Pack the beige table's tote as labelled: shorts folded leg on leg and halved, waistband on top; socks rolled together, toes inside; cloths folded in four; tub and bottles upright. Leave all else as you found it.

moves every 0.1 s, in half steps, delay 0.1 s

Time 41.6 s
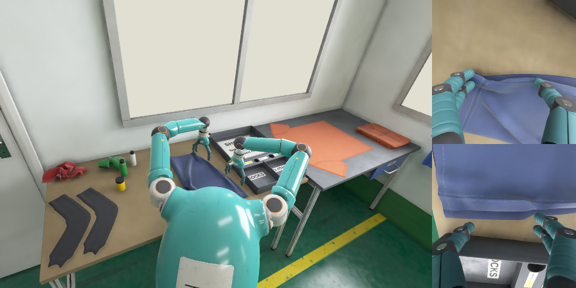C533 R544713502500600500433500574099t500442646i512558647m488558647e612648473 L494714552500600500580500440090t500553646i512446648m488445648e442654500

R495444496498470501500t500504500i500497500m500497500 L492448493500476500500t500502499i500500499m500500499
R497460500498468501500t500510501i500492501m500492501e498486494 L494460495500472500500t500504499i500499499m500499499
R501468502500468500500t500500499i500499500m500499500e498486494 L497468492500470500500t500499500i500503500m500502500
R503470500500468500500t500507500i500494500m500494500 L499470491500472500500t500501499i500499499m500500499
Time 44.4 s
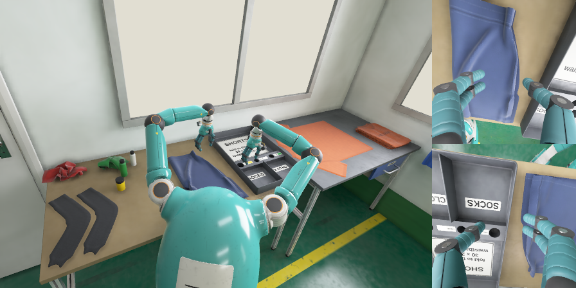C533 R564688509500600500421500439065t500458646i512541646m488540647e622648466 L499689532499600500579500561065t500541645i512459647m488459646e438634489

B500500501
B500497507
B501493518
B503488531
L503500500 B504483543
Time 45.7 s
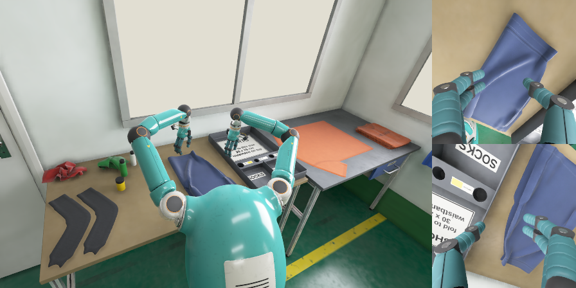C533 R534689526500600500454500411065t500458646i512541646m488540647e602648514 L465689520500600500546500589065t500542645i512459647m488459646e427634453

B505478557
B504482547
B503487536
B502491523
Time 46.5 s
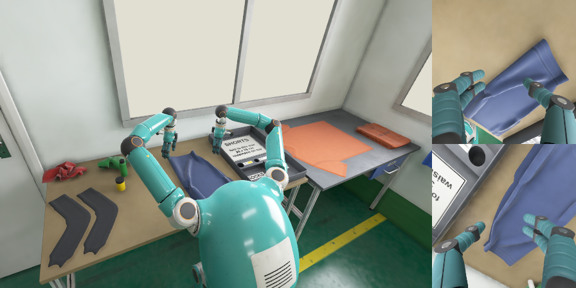C533 R518689529500600500472500404065t500458646i512541646m488540647e590648529 L451689510500600500528500596065t500542645i512459647m488459646e428634439

hold
R509502491500506500500i500499500 L517500510500504500500i500501500
R519506479500512500500t500501500m500499500 L534502520500508500500t500499500m500501500
R529510469500518500500t500504499i500497500m500497500 L554506530500512500500t500496500i500503500m500503500
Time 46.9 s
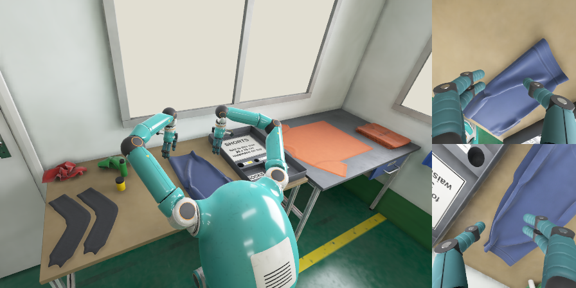C533 R519689528501600500469500405065t500458646i512541646m488540647e592648529 L454689511500600500530500595065t500542645i512459647m488459646e430634442

R535514460500524500500t500502500m500498500 L567510538500516500500t500498500m500502500
R536518454500526500500t500505500i500496500m500496500 L572514541500518500500t500495500i500504500m500504500
R536520454500526500500t500501500i500498500m500498500 L572516541502518499500t500499500i500502500m500502500
R535522452500526500500t500504500i500498500m500497500e533496491 L572520541502518499500t500496500i500502500m500503500e551508547
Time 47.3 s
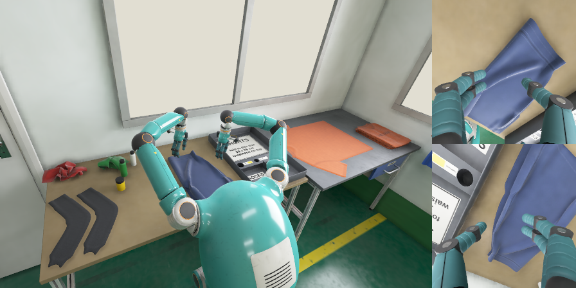C533 R526692519500600501453501412059t500462646i512538646m488538647e600648528 L469691519500600500541501591059t500538646i512462647m488462646e439636453

R532522452497526500500t500501500m500499500e530494490 L571522540500518500500t500499500i500501500m500500501
R530524453497526500500m500499500 L572524537500518500500t500496500i500503500m500503500
R529526454500526500500 L570528538502518499500t500499500i500501500m500501500
R526530451500526500500i500498500m500499500 L568532539502520499500i500501500
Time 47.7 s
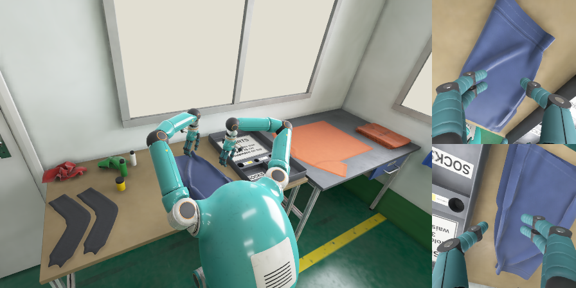C533 R533698508500600500436500423056t500464646i512537647m488536647e606648526 L485696528500600499554501584055t500536646i512464647m488464647e452639463

R526532451499526498500i500499500 L567534538500520500500t500499500m500501500
R525536452499526498500t500504500i500497500m500497500 L565540534500518500500t500500499i500501500
R521536455500526500500t500501500i500499500m500499500 L560542531502518499500t500500499
R516528464498520501500t500504500i500497500m500497500 L545534524503514500500t500501500m500501500
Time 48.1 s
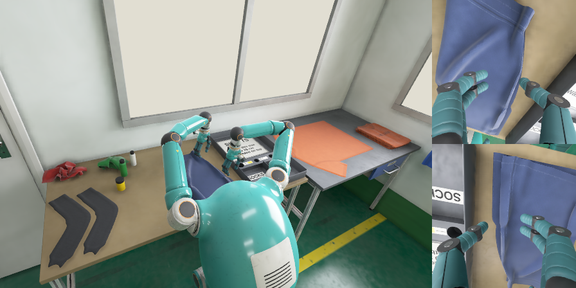C533 R539705497500600501422501438053t500465646i512535647m488535647e607648525 L499705536500600499565501576053t500535645i512465647m488465647e465647471

R509518476498512501500t500499500i500499500m500499500 L528522514503508500500t500500501i500501500
R503508490 L512510506
R500502497 L504502502500502500500
R500500500499500498500 L498500501
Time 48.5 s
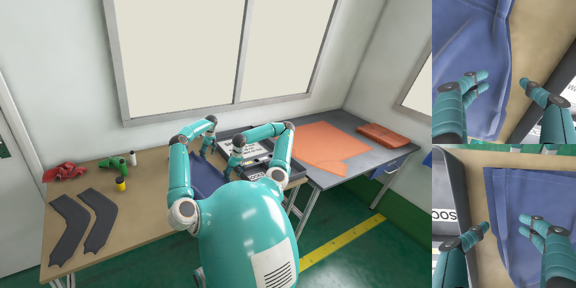C533 R540709493500600500417500444052t500465646i512534647m488534647e607648526 L505709539500600500570500572053t500535646i512465647m488465647e469650473

hold
hold
hold
R498502501 L484498499500492500500
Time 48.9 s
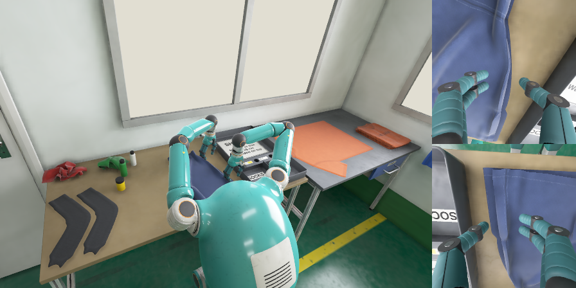C533 R540709493500600500417500444052t500465646i512534647m488534647e607649526 L505709539500600500570500572053t500535646i512465647m488465647e469650473

R500506503499500498500t500501500i500499500m500499500 L466494498500482500500
R498510504496500498500e500500500 L446492495499474498500
R498512504495500496500 L435490493499468498500
R499512506495500496500t500501500 L432490495500464500500
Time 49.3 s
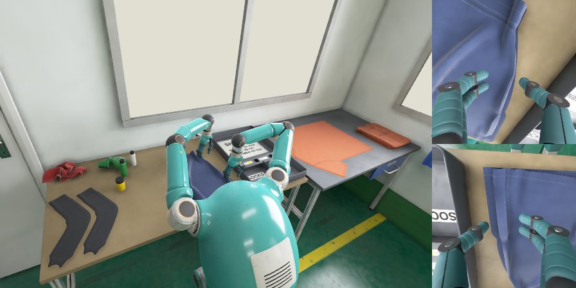C533 R540710494501600498417500444051t500465646i512533647m488533647e607649526 L496707538500600500558500581053t500535646i512465647m488465647e461648471

R499514506495500496500m500499500 L433492497500464500500
R501514504495500496500t500501500i500499500 L436494497500464500500e471486484
R500512503495500496500 L439494498498464501500e478490487
R498512504496500498500t500504499i500497499m500497499 L444494501500464500500
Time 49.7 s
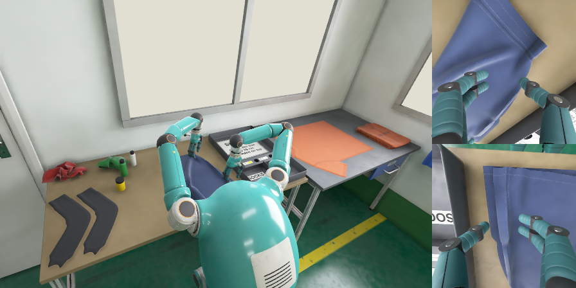C533 R540713494505600494417500444050t500466646i512533647m488533647e606651527 L481706537500600500533500594053t500535646i512465647m488465647e454646467

R498514504496500498500t500501500i500499500m500499500 L445498503500464500500
R500516503495500496500t500504499i500497499m500497499 L448500503500466500500
R500516503495500496500t500500501i500500501m500500501 L451500504500466500500
R498514501496500498500m500499500 L452500505498464501500
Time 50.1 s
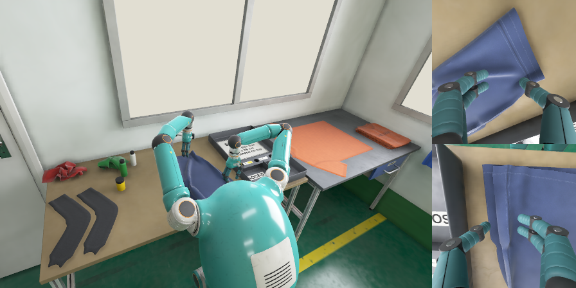C533 R540716495507599490417500444045t500469645i512531646m488531646e605653528 L469705538501600500507500600053t500535646i512465647m488465647e450646466

R498514501t500499500 L455500506498464501500
R500516503 L458502506500464500500
R501516502i500499500 L459504508501464502500
R500516500 L461504508501464502500
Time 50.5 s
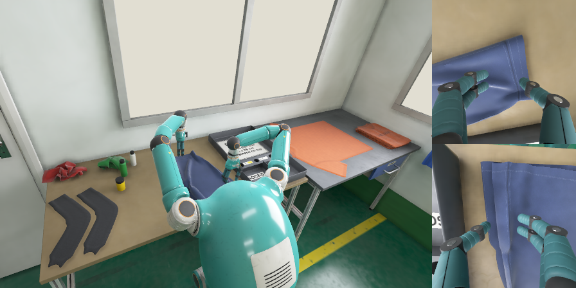C533 R540720496507599489417500444045t500468645i512531647m488530647e605655529 L459705540501600500479500598053t500535646i512465647m488465647e448648466

R498516501 L465504510500466500500
R498512501 L474504509500474500500
R500508500t500501500 L486504505500484500500
L494502502
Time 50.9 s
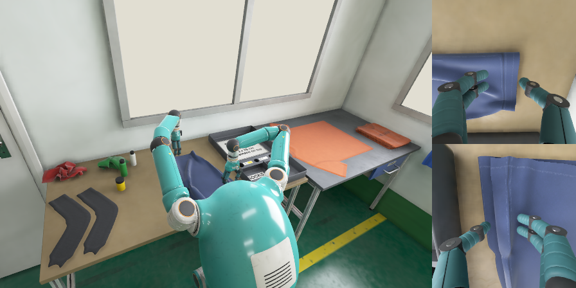C533 R540723496507599489417500444045t500468645i512531647m488530647e604656529 L453706542501600500456500590053t500535646i512465647m488465647e449651467

hold
hold
R501500502t500503500i500496499m500497500
R504500502t500504500i500495499
R505500504t500503500i500496500 L500498500
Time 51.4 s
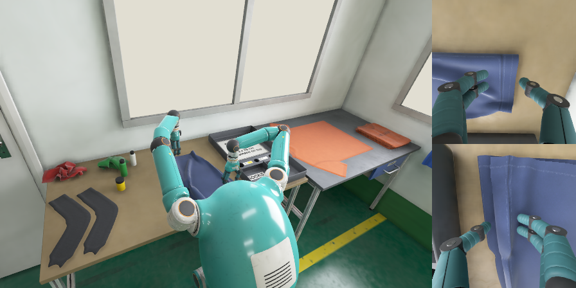C533 R540723496507599489417500444040t500471645i512528646m488529647e605656529 L452706542501600500456500590053t500535646i512465647m488465647e449651467

Rt500502500i500498500m500498500
R502500503t500510497i500492498m500492498
R505500504t500504500i500495500m500495500
R505500504t500504500m500496500
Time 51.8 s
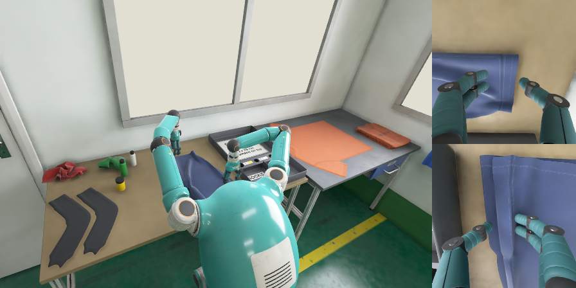C533 R541723497507599489417500444028t500478644i512522645m488523646e606656529 L452706542501600500456500590053t500535646i512465647m488465647e449651467

R504500502t500501502i500497501m500497501
R504500502t500503501i500496500m500496500
R504500502t500504500i500495500m500496500
R504500502t500505500i500495500m500495500
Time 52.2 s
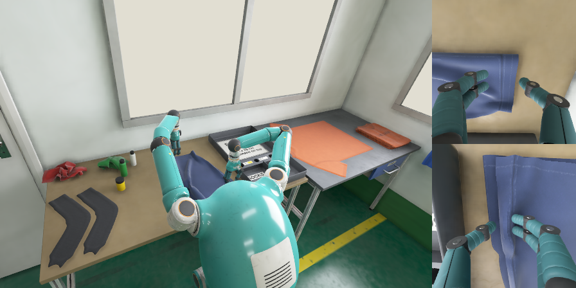C533 R542723497507599489417500444024t500479645i512520646m488520646e607657529 L452706542501600500456500590053t500535646i512465647m488465647e449651467

R504500502t500505500i500496500m500496500
R505500504t500504500i500495500m500496500
Rt500505500i500495500m500496500
R504500502t500505500i500495500m500496500
